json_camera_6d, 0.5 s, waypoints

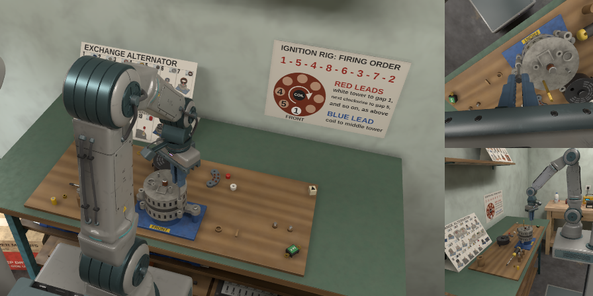R -112 83 1202, -4 74 67, -73 -47 49, 9. Base. Camera 1087, 4 -74 -67
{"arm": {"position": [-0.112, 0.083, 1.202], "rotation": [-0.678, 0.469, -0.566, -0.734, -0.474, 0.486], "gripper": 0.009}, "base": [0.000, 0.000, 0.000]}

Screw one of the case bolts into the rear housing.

{"arm": {"position": [-0.113, 0.093, 1.211], "rotation": [-0.680, 0.468, -0.565, -0.732, -0.476, 0.488], "gripper": 0.000}, "base": [0.000, 0.000, 0.000]}
